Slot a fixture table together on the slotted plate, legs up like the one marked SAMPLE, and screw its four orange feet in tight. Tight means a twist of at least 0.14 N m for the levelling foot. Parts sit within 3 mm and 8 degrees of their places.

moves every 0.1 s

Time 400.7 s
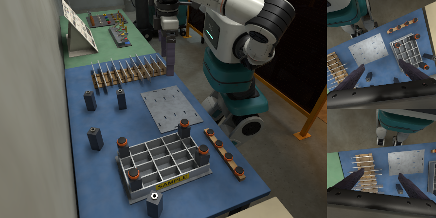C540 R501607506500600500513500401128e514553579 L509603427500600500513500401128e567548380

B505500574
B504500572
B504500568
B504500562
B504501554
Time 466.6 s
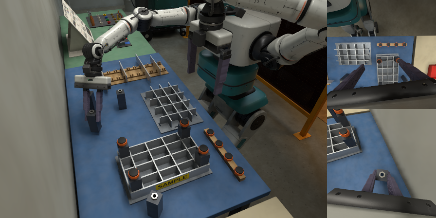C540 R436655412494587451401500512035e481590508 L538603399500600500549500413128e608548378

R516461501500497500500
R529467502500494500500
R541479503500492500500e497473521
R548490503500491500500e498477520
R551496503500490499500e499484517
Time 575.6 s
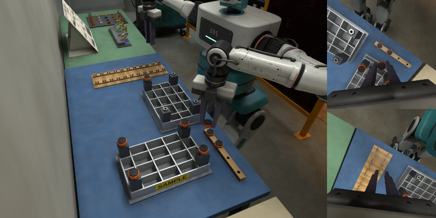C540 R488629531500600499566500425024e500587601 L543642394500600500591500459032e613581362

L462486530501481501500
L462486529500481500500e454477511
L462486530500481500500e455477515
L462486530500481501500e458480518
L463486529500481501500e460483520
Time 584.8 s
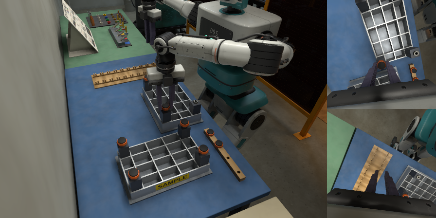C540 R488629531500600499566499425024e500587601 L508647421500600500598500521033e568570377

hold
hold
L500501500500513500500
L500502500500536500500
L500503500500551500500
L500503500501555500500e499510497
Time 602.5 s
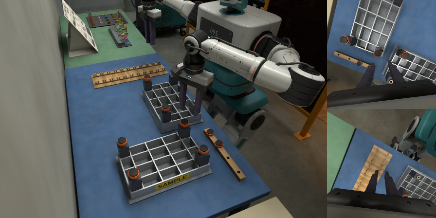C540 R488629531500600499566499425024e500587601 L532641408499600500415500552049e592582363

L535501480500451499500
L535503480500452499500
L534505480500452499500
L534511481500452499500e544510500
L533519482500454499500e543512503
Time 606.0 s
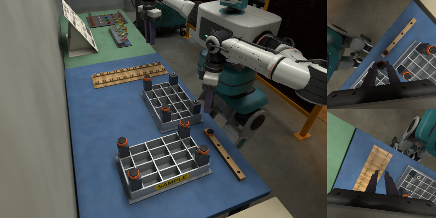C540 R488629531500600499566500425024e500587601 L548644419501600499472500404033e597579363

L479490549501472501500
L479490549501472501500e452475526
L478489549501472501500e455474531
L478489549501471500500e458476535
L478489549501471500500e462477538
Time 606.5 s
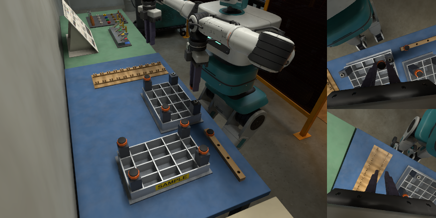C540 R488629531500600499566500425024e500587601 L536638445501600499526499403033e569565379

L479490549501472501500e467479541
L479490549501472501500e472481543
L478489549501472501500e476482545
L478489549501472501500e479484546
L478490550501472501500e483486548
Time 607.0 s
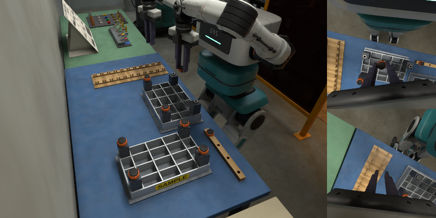C540 R488629531500600499566500425024e500587601 L526632469501600499568499427033e554554404

L480495545501474501500
L484504535501479501500
L489510523501487501500
L494512510501494501500
L498510502
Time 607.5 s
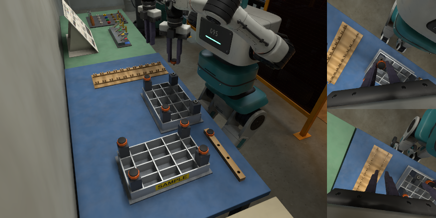C540 R488629531500600499566500425024e500587601 L518633488500600499590499457033e548552421

L499507499
L499503499
hold
hold
L500504500
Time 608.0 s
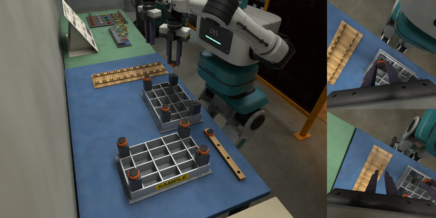C540 R488629531500600499566499425024e500587601 L517636488500600500590500457033e547553421

L500509500
L500514500
L500516500
L500515500
L500512500
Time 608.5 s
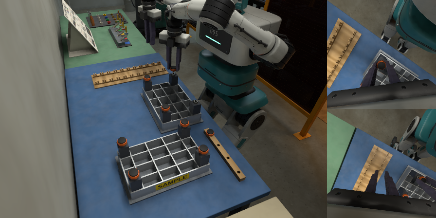C540 R488629531500600499566499425024e500587601 L517644488500600500590500457033e545556421

L500509500
L500508500
L500508500
L500507500e500499501
L500504500
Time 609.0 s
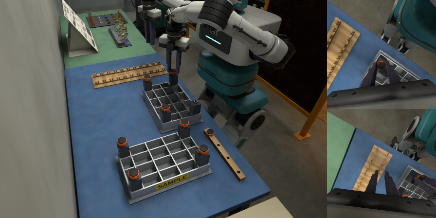C540 R488629531500600499566499425024e500587601 L517647488500600500590500457033e544557421

hold
L500503500500500500500
hold
L500503500500504500500
L500503500500524500500
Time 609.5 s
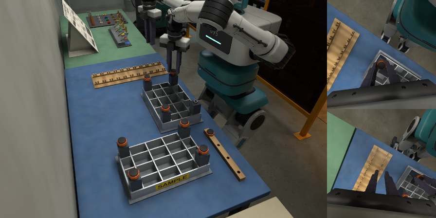C540 R489629531500600499566499425024e500587601 L518647488499600500587501450033e544557422

L500503499500545499500
L499503499500554499500e492518493
L499503499500556500500
L500503500500556500500
L499503500499556500500e493517497
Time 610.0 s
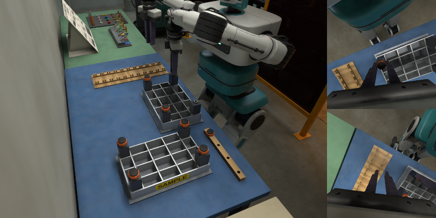C540 R488629531500600499566499425024e500587601 L518647488500600501503501400033e541566417

L499503499500557500500
L499503499500557500500e495514497
L499503499500556500500
L499503500500556500500
L499503500500557501500e497511499
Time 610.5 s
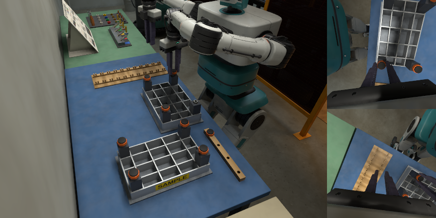C540 R488629531500600499566499425024e500587601 L518647488501600500414501450033e538574416

L499503500500557501500
L499503500500556500500
L499503500500556500500
L499503500500557501500e498509499
L499503500500557501500
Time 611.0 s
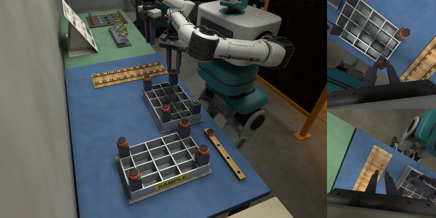C540 R488629531500600499566499425024e500587601 L518647488500600499415501552033e536579416

L499503500500556500500
L499503500501556500500e498511499
L500503500501557500500
L500503500500557500500
L499503500500556500500e499507499
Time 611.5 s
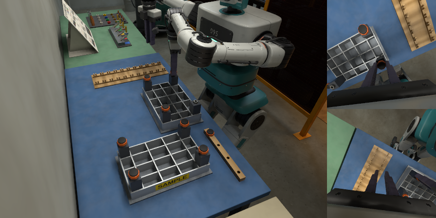C540 R488629531500600499566499425024e500587601 L518647488500600499505501600033e535585416

L499503500501552500500
L500503500501533500500
L500503500500512500500
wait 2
L499503499500500500514
hold
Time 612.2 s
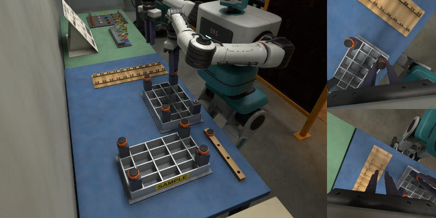C540 R488629531500600499566499425024e500587601 L518647488499600499543501590033e535586416

hold
hold
L500500500
hold
L500499500500487500500
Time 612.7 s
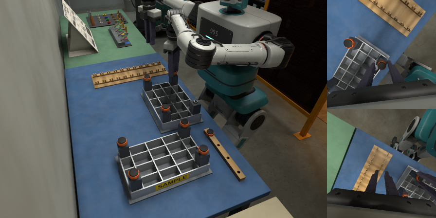C540 R488629531500600499566499425024e500587601 L517648488499600499543501590047e535586415

L500498500500465500500e501493500
L500498500500450500500
L500498500500445500500
L500500500500444500500e502491500
L500500500500444500500
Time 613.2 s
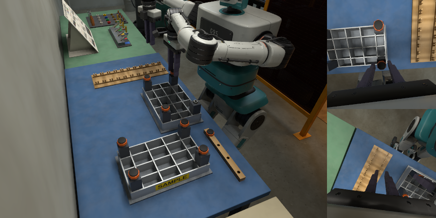C540 R488629531500600499566499425024e500587601 L517648488500600499447500585047e536582415

L501500500500444500500
L500500500500444500500e502490500
L500500500500444500500
L500500500500444500500
L500500500500445500500e503489501
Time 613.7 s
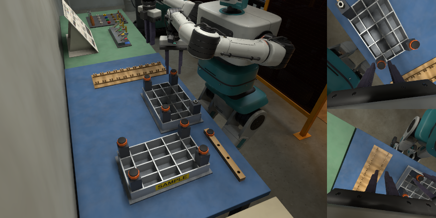C540 R488629531500600499566499425024e500587601 L517647488500600500400500494047e537578416

L500500500500445500500
L500500500500444500500
L500500500500444499500e504487502
L500500500500444499500
L500500501500444500500
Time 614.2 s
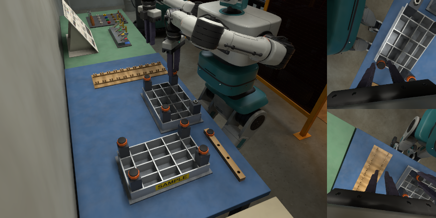C540 R488629531500600499566499425024e500587601 L517647488501600500448500415047e539571417

L500500500500445500500e505485503
L500499500500445500500
L500500500500444500500
L500500500500444500500
L500500500500445500500e507483506
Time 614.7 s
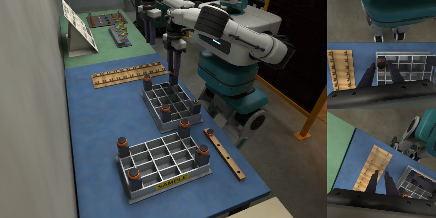C540 R488629531500600499566499425024e500587601 L517647488500600500559500419047e542563419

L501500500500445500500
L500500500500457500500
L500500500500480500500
L499500500500495500500
L500500500
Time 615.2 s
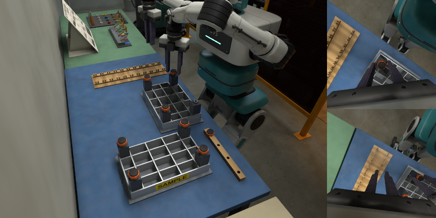C540 R488629531500600499566499425024e500587601 L517647488500600500590500457047e544557421

hold
L500500500501500500460
L500500500501500500460
L500500500500501500460
hold
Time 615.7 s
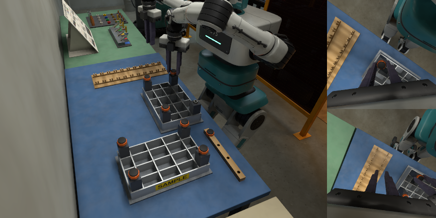C540 R488629531500600499566499425024e500587601 L518647488500600501590500457037e544558421

L500500500500500500463
hold
L500501500500513500500e499501500
L500502500500535500500
L500503500500550500500
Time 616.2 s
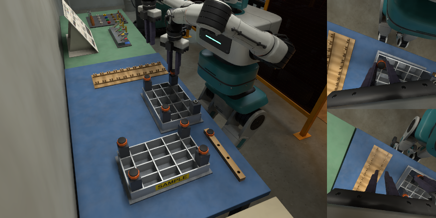C540 R488629531500600499566499425024e500587601 L518648488500600501570500429033e543559420

L500503500500556500500e493518494
L500503500500557500500
L500503500500556500500
L500503500500556500500e494515496
L500503500500556500500
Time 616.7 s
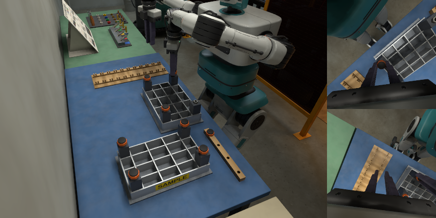C540 R488629531500600499566499425024e500587601 L517648488500600500471500404033e540568417

L500503499500556500500
L500503499500556500500e496514497
L500503499500556500500
L500503499500556500500
L500503499500557500500e497511499
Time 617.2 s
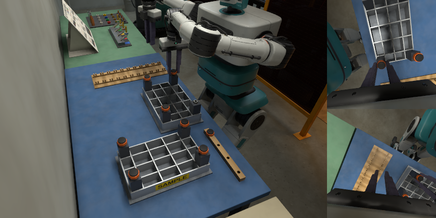C540 R488629531500600499566499425024e500587601 L518648488500600500402500480033e537576416

L500503499500557500500
L500503499500556500500
L500503499500556500500
L500503499500556500500e498508500
L500503499500556500500
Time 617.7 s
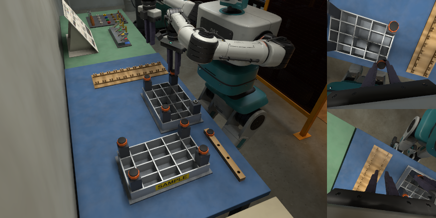C540 R488629531500600499566499425024e500587601 L518648488500600500427500569033e536581415

L499503499500556501500
L499503499500556501500
L499503499500556500500e499507500
L499503500500557500500
L499503500500544500500
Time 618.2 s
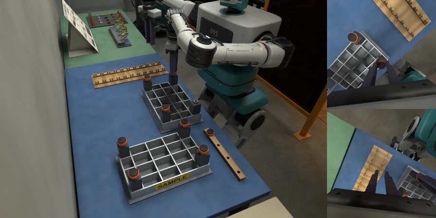C540 R489629531500600499566499425024e500587601 L518648488500600500534500594033e535585415

L499503500500521501500
hold
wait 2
L499503500500500500514
hold
hold
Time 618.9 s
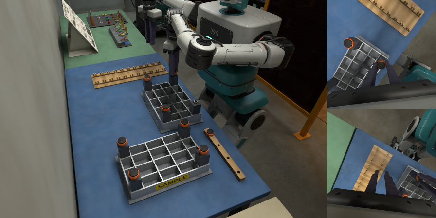C540 R488629531500600499566499425024e500587601 L518648488500600500543500590033e535586415

hold
hold
hold
L500499500500487500500
L500498500500464500500e501492500
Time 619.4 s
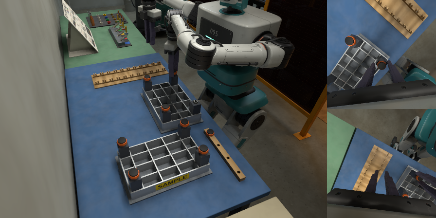C540 R488629531500600499566499425024e500587601 L517648488500600500536500593047e535586415

L500497500500449500500
L501498500500445500500
L500500499500444500500
L500501499499444500500e502490501
L500500500499444500500
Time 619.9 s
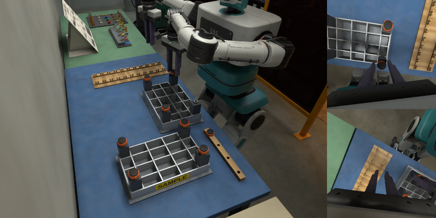C540 R488629531500600499566499425024e500587601 L518648488500600499430500572047e536582415

L500499501500444500500
L500500500500445500500e502490500
L500500500500445500500
L500500500500444500500e503489501
L500501500500444500500
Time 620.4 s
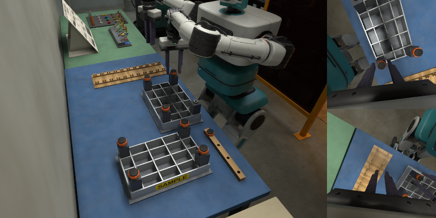C540 R488629531500600499566499425024e500587601 L518648488500600500404500473047e537576416

L500500500500444500500
L501500500500444500500e504487501
L500500500500445500500
L500499500500445500500e505485502
L500500500500444500500
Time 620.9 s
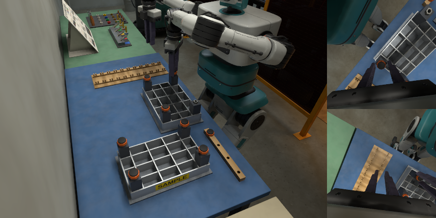C540 R488629531500600499566499425024e500587601 L518648488500600500467500406047e539569417

L500500500501444500500
L500500500501444500500e506485504
L500500500500444500500
L500500501500445500500
L500500500500445500500e507483508
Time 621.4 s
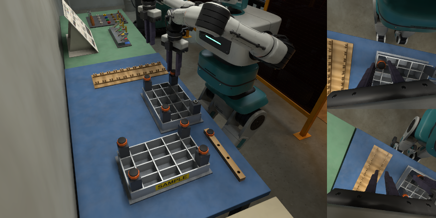C540 R488629531500600499566499425024e500587601 L518648488500600500567500426047e542561420

L500499500500457500500
L500499500500480500500
L499500500
L499500500501500500500
hold
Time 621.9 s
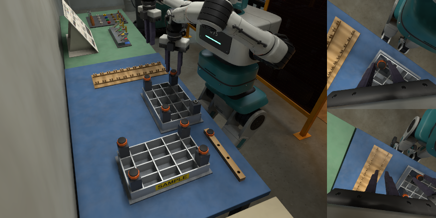C540 R488629531500600499566499425024e500587601 L517648488500600500590500457047e544557421

hold
L500500500500500500460
L500501500500500500460
L500500500500500500460
L500500500500500500463
L500500500
hold
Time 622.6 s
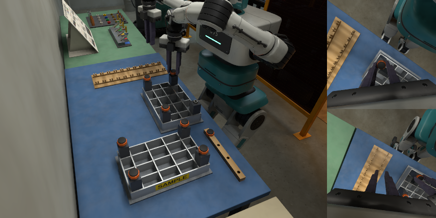C540 R488629531500600499566499425024e500587601 L517648488500600501590501457033e544557421

L500501500500513500500
L500502500500536500500e495510496
L500503500500551500500
L500503500500555500500
L500503500500556500500e493517495
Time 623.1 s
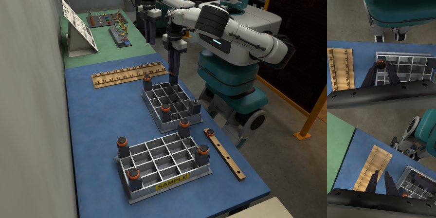C540 R488629531500600499566499425024e500587601 L518648488500600501553501415033e541563418

L500503500499557500500
L500503500499557500500
L500503499500556500500e495515497
L500503499500556500500
L500503499499556500500
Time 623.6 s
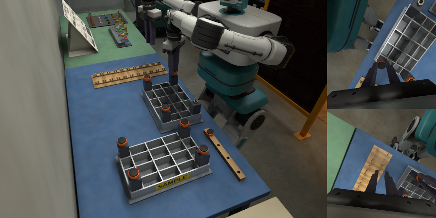C540 R488629531500600499566499425024e500587601 L518648488500600501442501418033e539571416

L500503499499556500500e496513499
L500503499500557500500
L500503499500557500500
L500503499500556500500e497510500
L500503499500556500500
